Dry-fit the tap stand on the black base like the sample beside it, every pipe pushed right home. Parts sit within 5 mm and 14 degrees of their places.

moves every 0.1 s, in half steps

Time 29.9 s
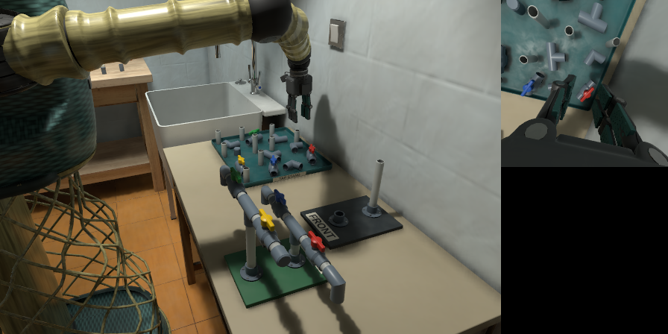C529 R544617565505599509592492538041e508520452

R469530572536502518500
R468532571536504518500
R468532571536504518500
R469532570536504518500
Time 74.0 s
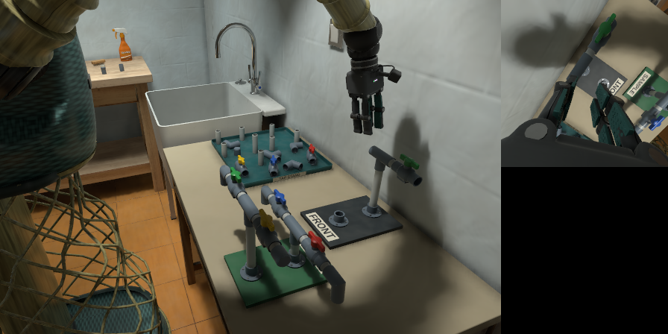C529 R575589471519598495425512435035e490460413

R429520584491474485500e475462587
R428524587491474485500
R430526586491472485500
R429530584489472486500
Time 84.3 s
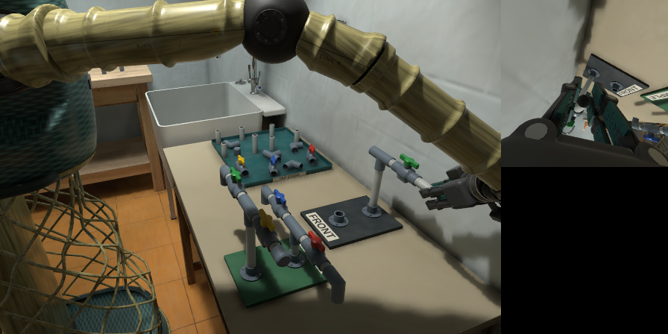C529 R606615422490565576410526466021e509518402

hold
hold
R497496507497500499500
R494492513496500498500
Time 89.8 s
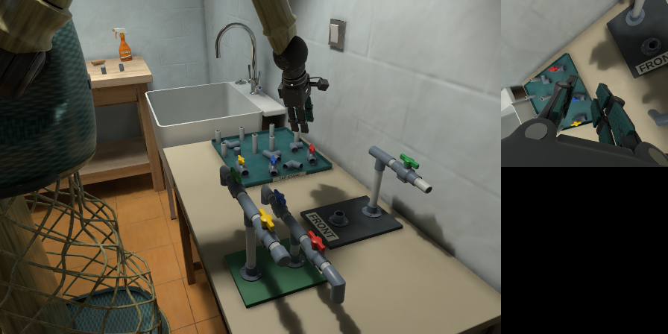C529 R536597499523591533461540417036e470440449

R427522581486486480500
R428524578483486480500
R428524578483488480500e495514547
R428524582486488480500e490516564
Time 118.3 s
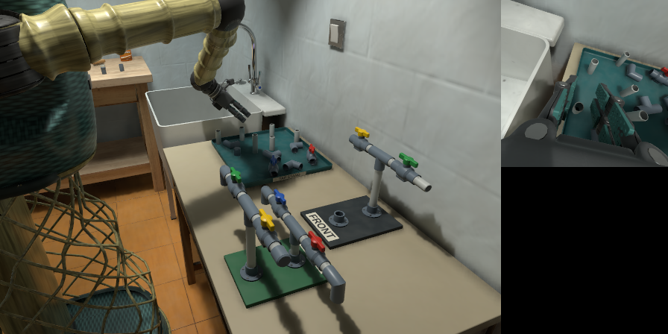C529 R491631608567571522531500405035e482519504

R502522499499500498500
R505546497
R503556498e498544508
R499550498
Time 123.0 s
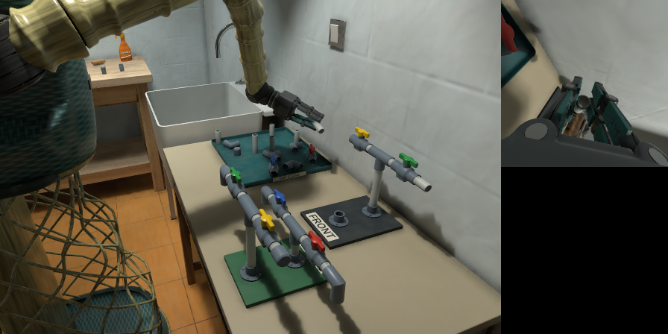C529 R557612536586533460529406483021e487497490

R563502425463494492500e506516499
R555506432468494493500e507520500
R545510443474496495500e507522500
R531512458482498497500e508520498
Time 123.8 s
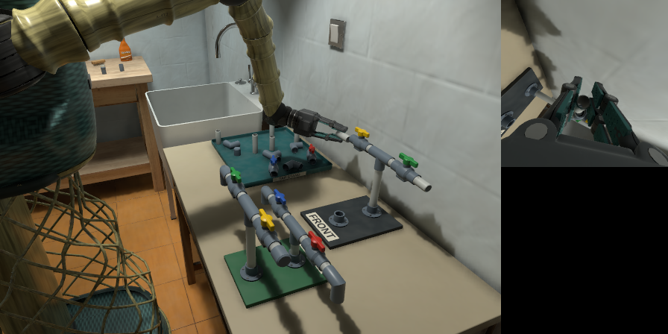C529 R572615517589516457523403512021e489503490

R498498501
hold
hold
hold
hold
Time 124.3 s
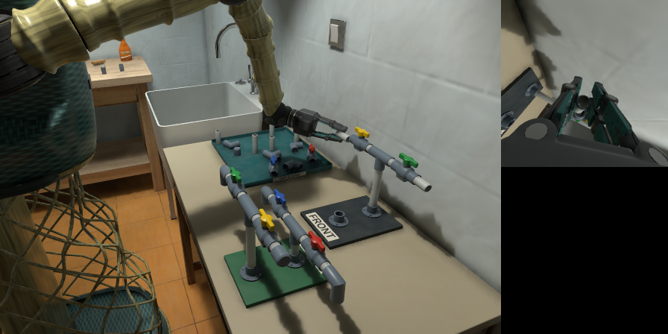C529 R572615517589516457523403512021e489503489

R503488493
R506480487
R508484482501500502500
R506494483
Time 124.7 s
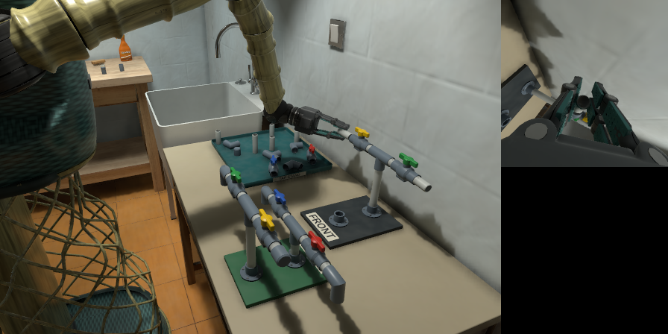C529 R573613514589517457524404512021e489500488

R507498484e508498486
R504500488
R502500492
hold
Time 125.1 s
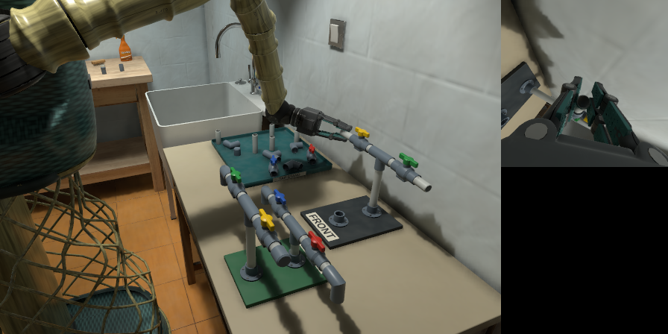C529 R574613512589517457524404512021e490499486

hold
hold
hold
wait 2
R501496495502502499500
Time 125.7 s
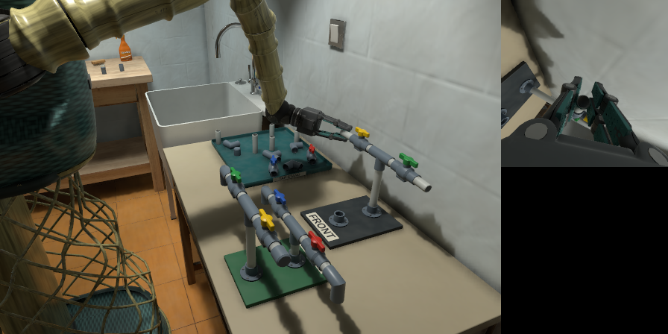C529 R574612512589517457524404512021e490499486

R504494488
R506494483503500501500
R507494480
R505494481504500502500
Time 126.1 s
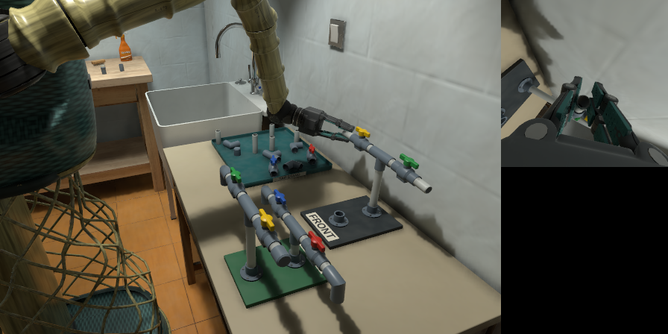C529 R575611508588518457524403510021e491497484

R505496485504500502500e508490479
R504496488503500501500
R504498491503500501500
R501498495503500501500
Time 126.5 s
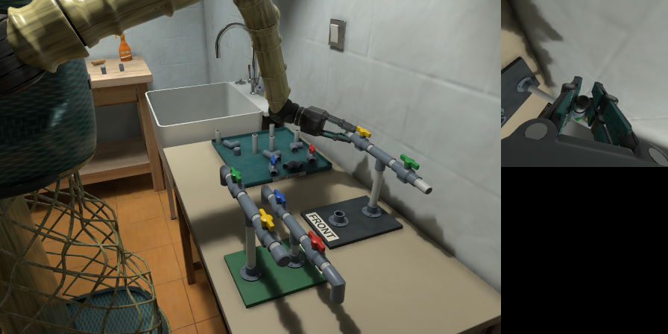C529 R576611506588520458525403507021e492495480

hold
R501498495
hold
R501500495
hold
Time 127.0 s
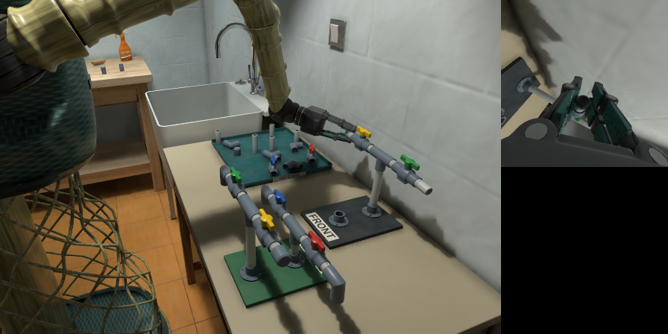C529 R576610506588520458525403507021e492495480

hold
R502502496
R502504499496502498500
R502506499493502497500
R500506500492500498515
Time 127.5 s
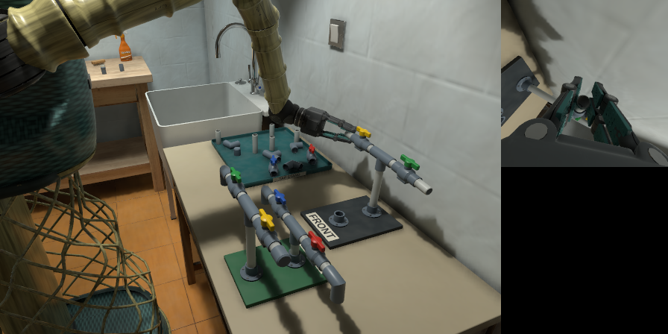C529 R576611506588518457524403509021e492496482

R500504500
R498502501497500499500
hold
R499500503
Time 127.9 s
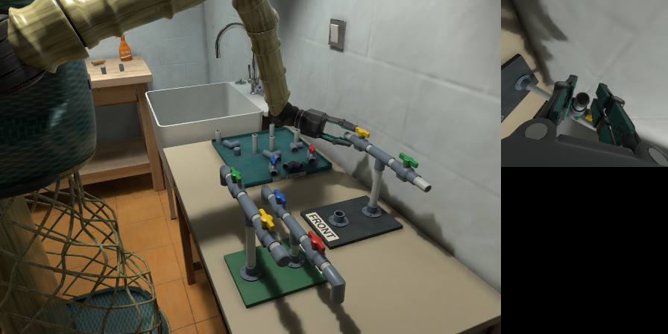C529 R576612505588517456524404512036e491497483

hold
R500500500
hold
hold
R478496511e496496505
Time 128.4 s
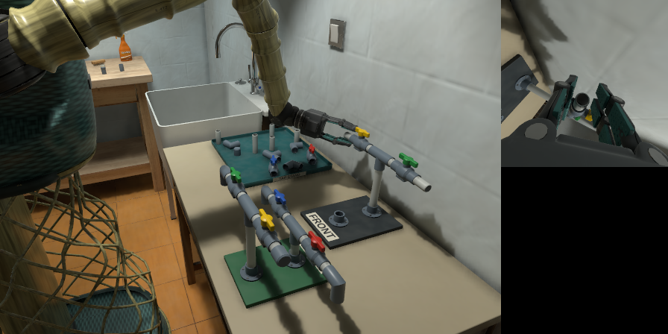C529 R576612506588516456524404512036e491498483

R457492521e490488511
R446492527505506504500e489482509
R451496527513512511500e496484498
R466502520523522519500e508484474
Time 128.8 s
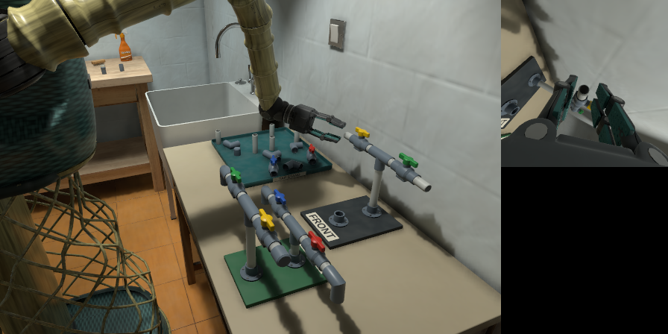C529 R566611511586522454527404506036e490494484

R478506513533530524526e521488453
R482508513537536527500e527496444
R482508513539538526500e527502444
R483508515538538524500e527506444
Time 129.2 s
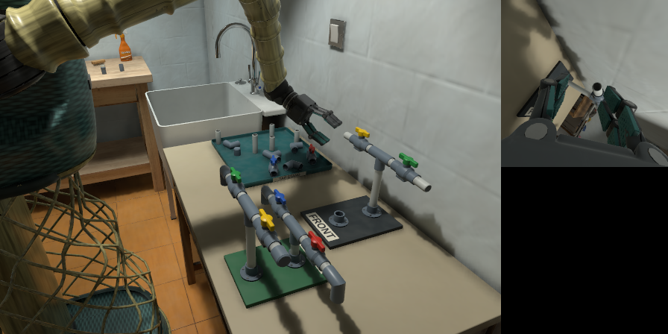C529 R561612514567549444542413474062e494493474

R485508514538538521500e527510444
R485510514537540520500e527518447
R483512515537540520500
R483512515536540518500
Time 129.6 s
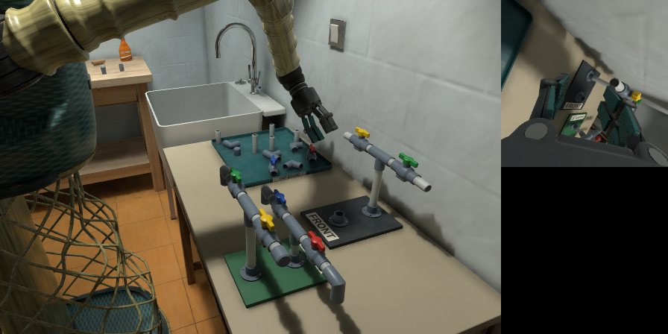C529 R557615517542573445541431440062e500496463

R483508515537542515500
R485508514536544513500e522524447
R484510516534546515500e520528448
R486514515533546513500e519528449
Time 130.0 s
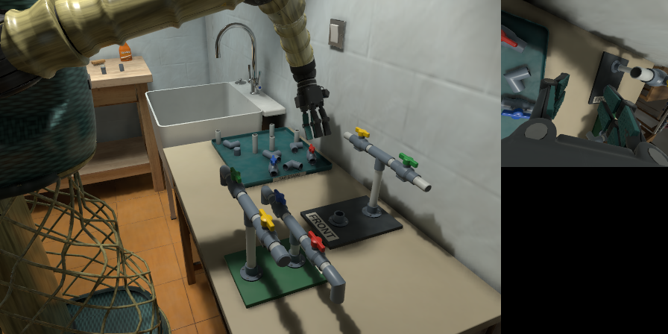C529 R554616520520587455526451417062e504501453

R486512515532546511500e518526448
R486512515532546511500
R486510515531548509500
R486512515531550509500
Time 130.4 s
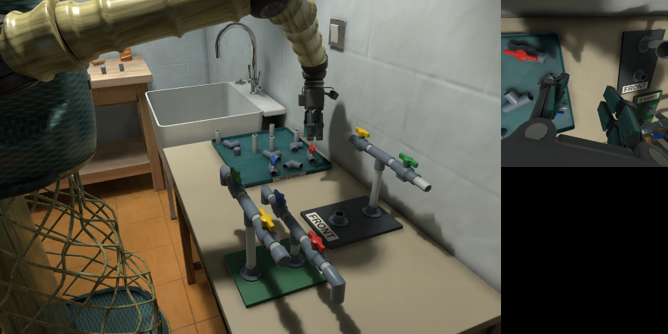C529 R551619524498597476494476403062e507506443

R487512517530548508500
R487512517527550507500e509520445
R487512517527550507500e509522445
R488512514526552508500e507518449
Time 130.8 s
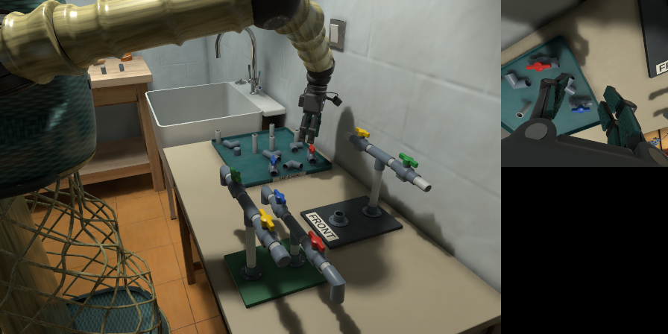C529 R548622528489599500459495409062e509510432

R488512514525552506500e504514449
R487512517525552506500
R489514516522552506500
R490514515522554506500
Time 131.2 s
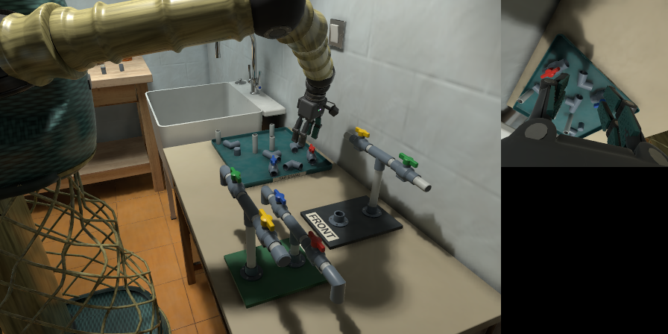C529 R546625531489597521428506431062e510512423

R490512515522554506500
R488512514519554505500
R488514514517554506500e497482490
R490514515516554504500e494470506
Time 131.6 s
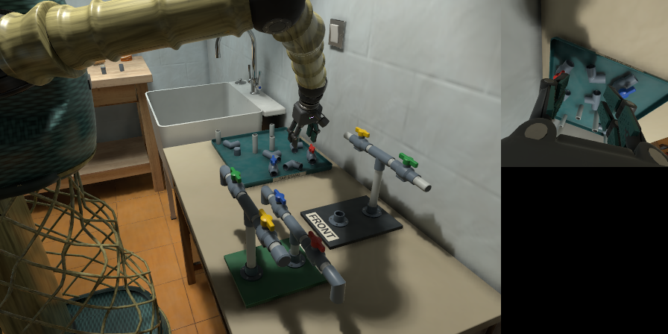C529 R544627535497593538406511467062e510509419

R491514512515554505500
R489514513515554505500
R490514515512554504500
R493512511509544504500
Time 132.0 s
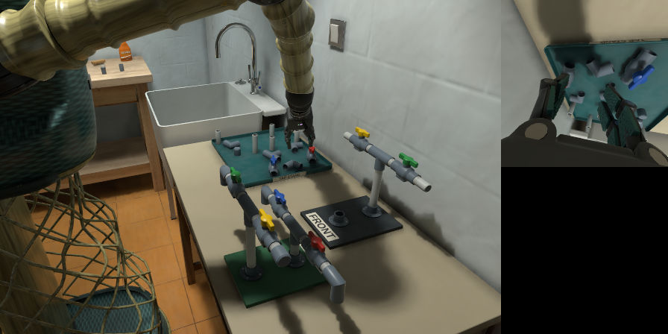C529 R542630537509588546400509503062e506495432

R495510508507536503500
R495510503504532502500
R496508505504534502500
R495510508505536504500
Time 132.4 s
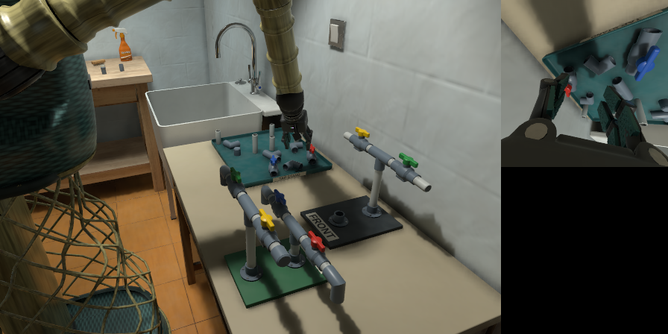C529 R541633539521586546406505533062e495481459

R496510509504538502500e438476626
R495516508504542502500e439488616
R497518507504544502500e438498614
R494520506504534502500e449508591
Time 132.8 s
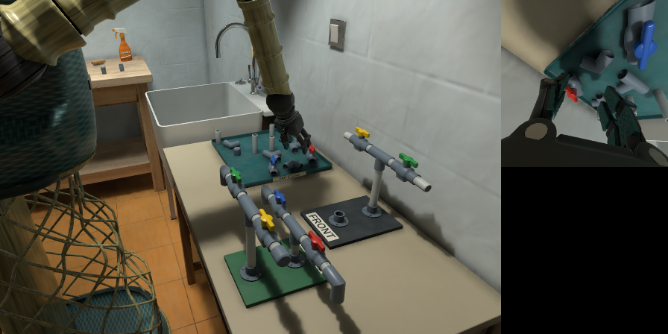C529 R540636540532585541420501560062e483478483

R495520508501520502500e469514561
R497518502500510500500e484514533
Re493506516
hold
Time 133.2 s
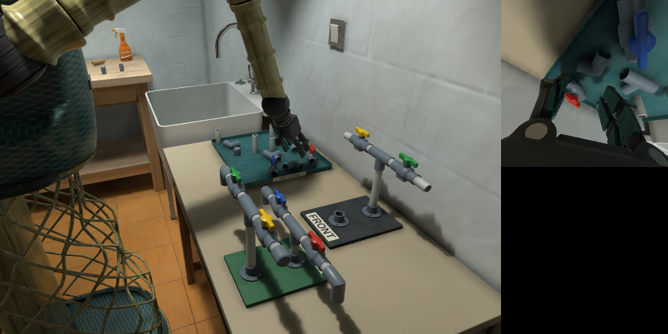C529 R540639541536585539427500568062e479480492

hold
hold
hold
hold
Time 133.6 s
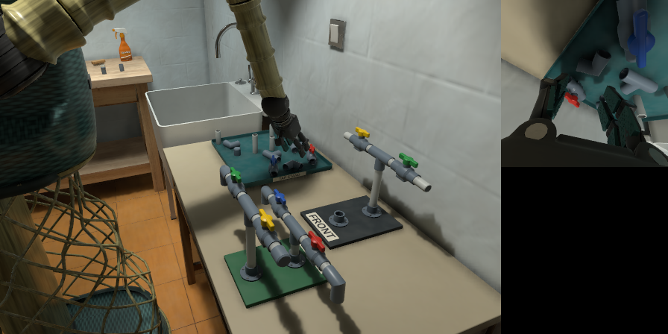C529 R540639541536585539427500568062e478480492

hold
R498502501
R499522503
R500544504
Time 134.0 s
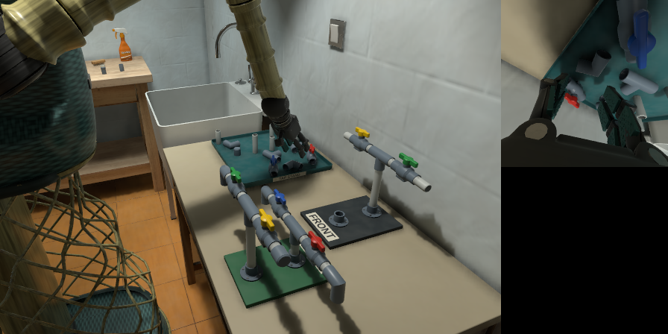C529 R540641541536585539426500568062e479482493

R501554502
R499550503
R498540501
R497532499
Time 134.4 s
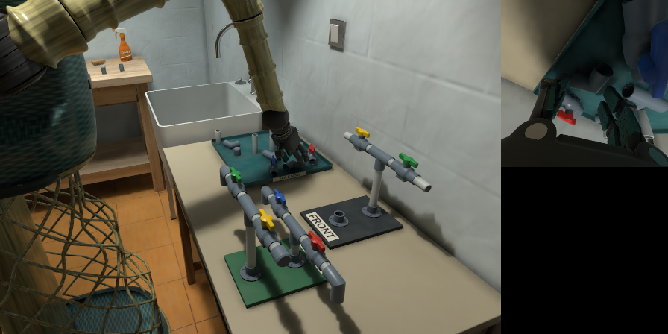C529 R540651542536585539426500568062e481491496

R499520498
hold
hold
R498498501500500500460
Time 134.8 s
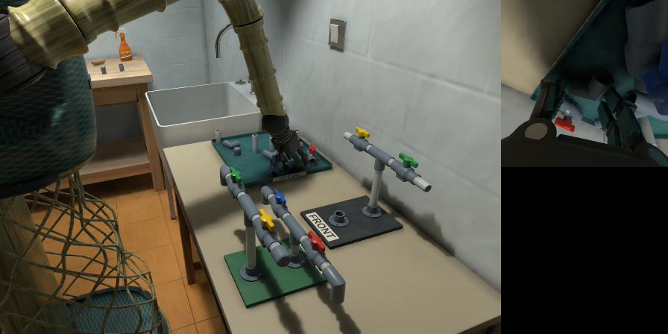C529 R540654542536585539426500568062e481493497

R498498501498500501460
R500500500500500500460
R500500500500500500460
R500500500500500500490
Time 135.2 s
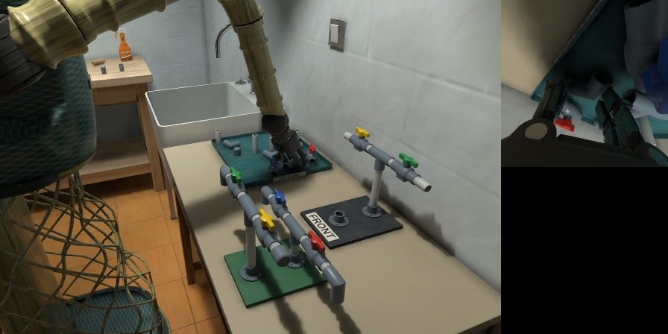C529 R540654542536585539426500568053e481493496

R500500500500500500490
R500500500500500500490
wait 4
R500476500
R502452496501502502500
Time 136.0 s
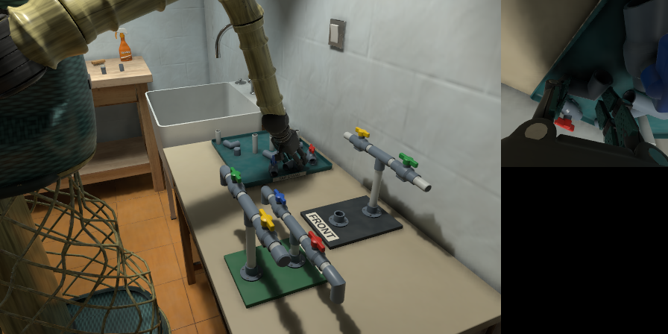C529 R540652542536585539427500568053e481492496

R508440474505508501500
R512446451513514502500
R519452435520520502500
R524460430523526503500
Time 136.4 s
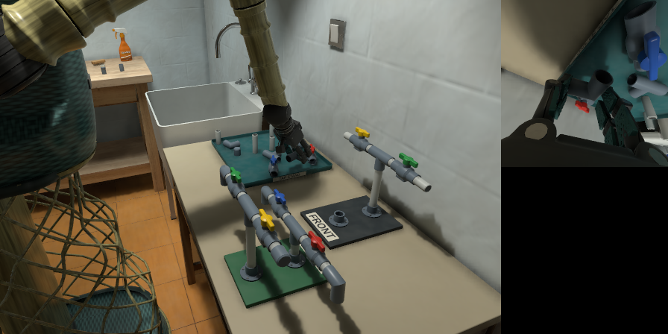C529 R543640533539582542434493575053e483481485

R523466428524528502500
R523468428524528502500e527480428
R521470427524528502500
R523472426524528502500
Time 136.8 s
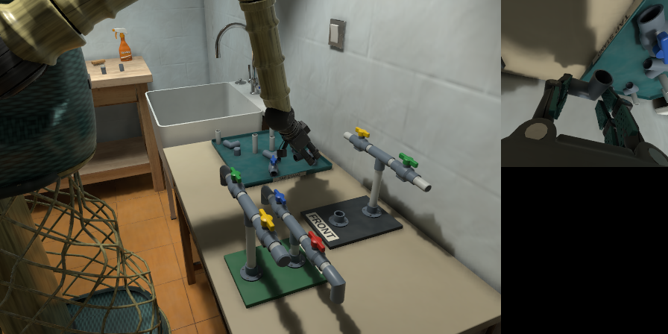C529 R547633517547575547451478584053e489476469

R527472424526528501500
R527472424525528499500
R525472425525528499500
R525474425525528499500
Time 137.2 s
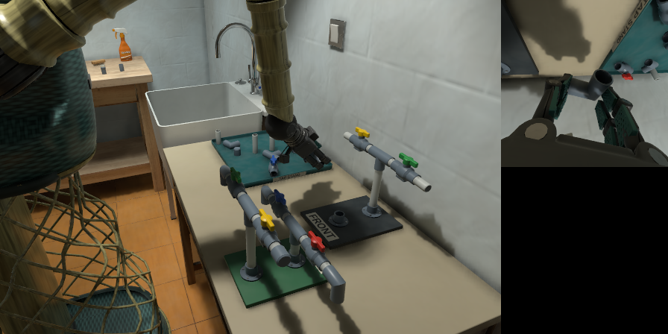C529 R553627501557565549469462587053e495474450

R525476425525526499500
R527476424525526499500e515504407
R527476424525528499500
R527476424525528499500
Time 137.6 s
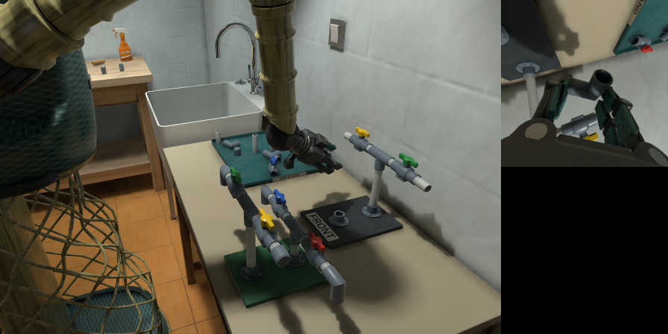C529 R558622484567556548486446583053e498475429

R527478424526528496500
R528478423526528496500
R528480423526528496500
R529478424526528496500
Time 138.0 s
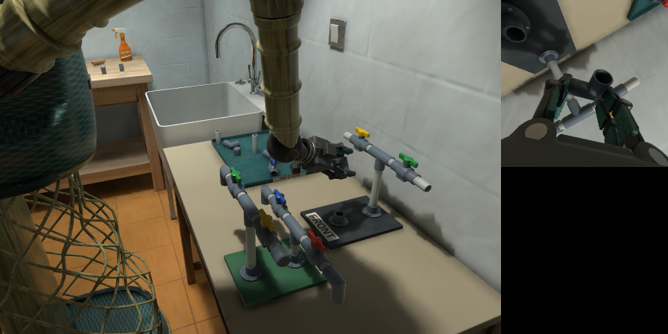C529 R564618468578546543501431572053e499478409

R529480424525526495500
R531480423524526493500
R531482423525528495500e492522428
R531482423525528495500e491522433
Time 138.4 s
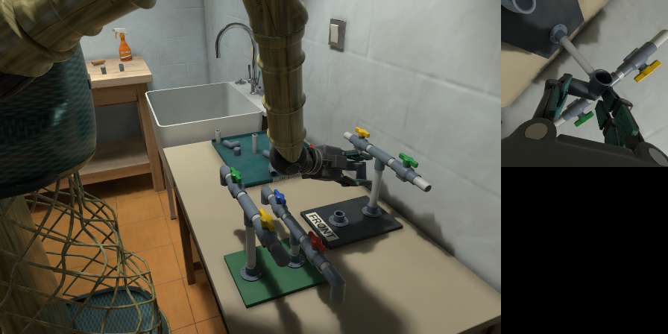C529 R571614451587536533512418557053e498482391

R532482425525528492500
R534484424524528490500
R536486423524526490500
R537488425524526490500
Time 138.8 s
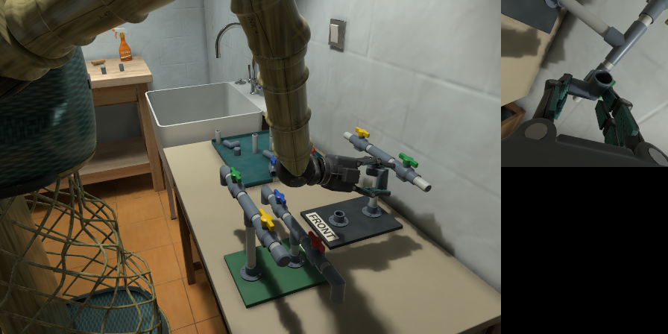C529 R579611434594525521516409537053e495489376

R538490426524528490500
R541492429523528488500
R544496429521528488500
R548504432521528488500
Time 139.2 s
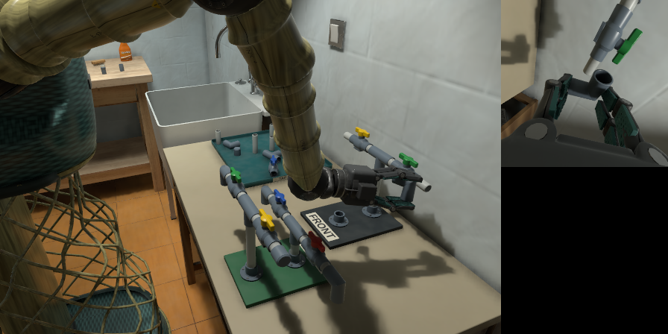C529 R586609420598517507515403520053e494497367

R555514444522526487500
R557524459522526487500
R554534489518524487500
R545538513514520489500
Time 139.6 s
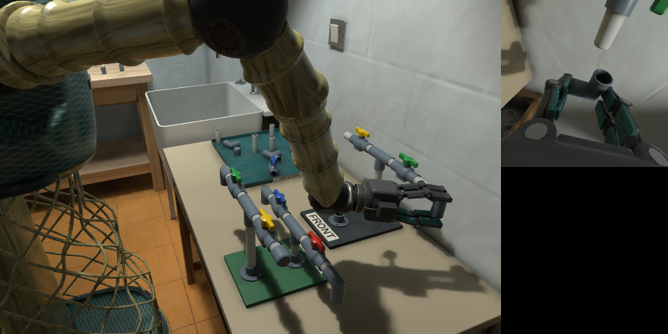C529 R600614409599507487507400500053e498510368

R530534524511514491500
R516524523507508496500
R506512518
hold
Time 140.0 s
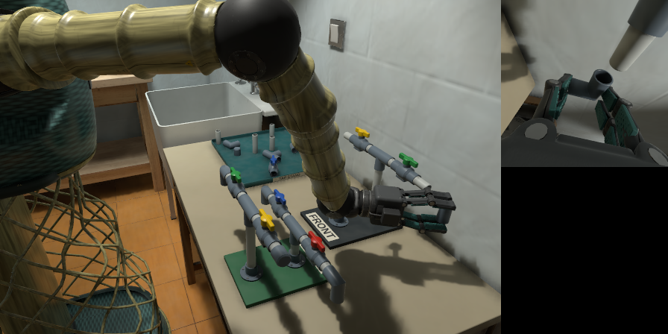C529 R605620412598504480502400494053e502518375

R499498505500500500500
R498498501
hold
hold
hold
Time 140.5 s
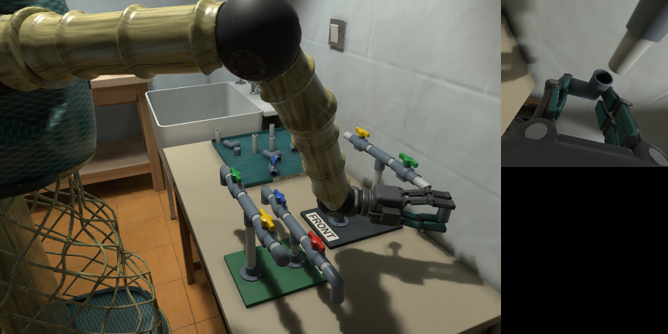C529 R605620413598504480502400494053e502518376

hold
hold
R498498501
hold
R498498501
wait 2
R496490509
R493484516
R492486518
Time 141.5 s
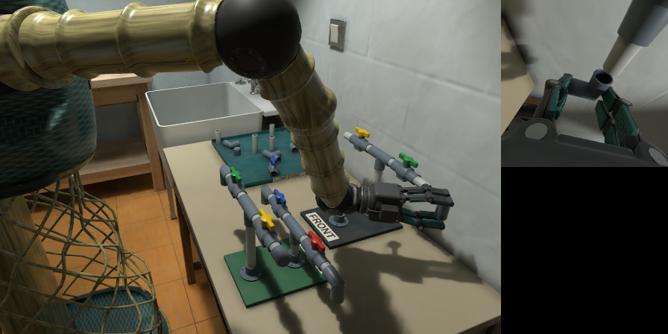C529 R604618414598504480503400494053e502517376

R494492517
R495496515
R494498513
hold
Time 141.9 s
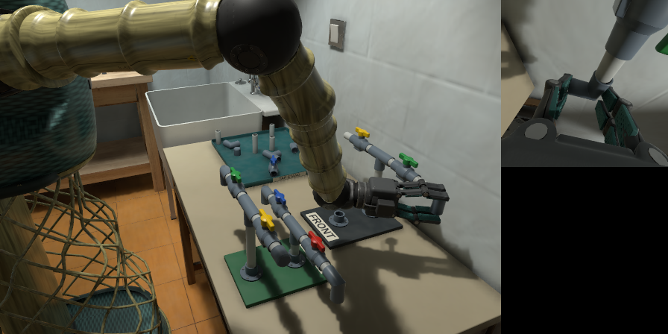C529 R603617417598504480503400494053e503516377

hold
hold
hold
hold
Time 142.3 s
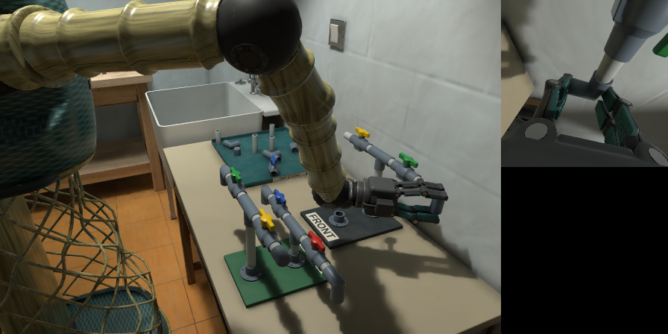C529 R602617418598504480502400494053e503516377

R497496507497500499500
R494494513496500500500
R493492520495500499500
R493490523495498499500
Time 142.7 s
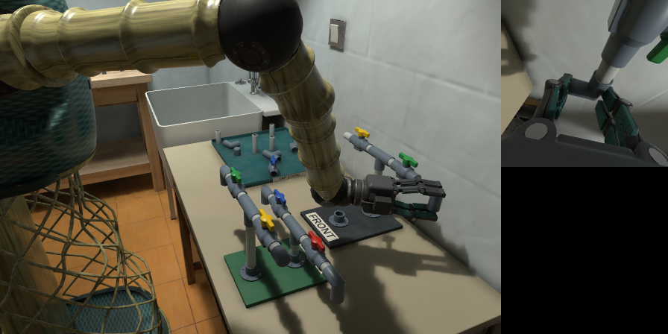C529 R602616420598503480502400497053e503515379

R494492522495498499500
R494492517495500499500
R494496513496500498500
R496498512496500498500
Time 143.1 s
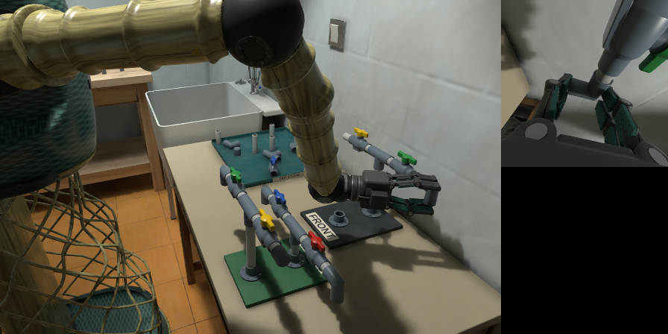C529 R601615423598501480501400500053e504515381

R496498512
R496498512497498499500
hold
hold
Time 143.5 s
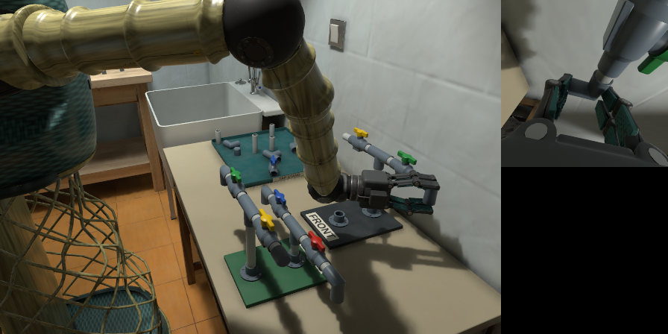C529 R601615424598500480501400501053e504515382

hold
hold
R497500507500498500500
R498504504503498501500
R498506504507500503500
